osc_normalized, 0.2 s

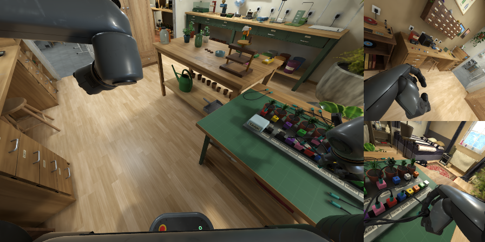R 285 -506 110, 24 -5 -97, -48 -88 -7, 0, tips 15 43 108, 24 50 109, 6 45 63, -14 43 56. L 507 242 344, 90 19 -40, 31 -91 27, 5, tips 17 -31 108, 25 -61 109, 6 -44 75, -13 -40 66. Base. Head -1 47. Camera 130 -2 527, 68 -2 -74, -3 -100 0

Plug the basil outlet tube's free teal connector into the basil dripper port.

[-0.024, -0.020, -0.006, 0.001, 0.039, 0.031, 1.00, 0.000, 0.000, 0.000, 0.000, 0.000, 0.000, 0.000, 0.000, 0.000, 0.000, 0.000, 0.000, 0.000, 0.000, 0.000, 0.000, 0.000, 0.000, 0.91, 0.000, 0.000, 0.000, 0.000, 0.000, 0.000, 0.000, 0.000, 0.000, 0.000, 0.000, 0.000, 0.000, 0.000, 0.000, 0.000, 0.000]
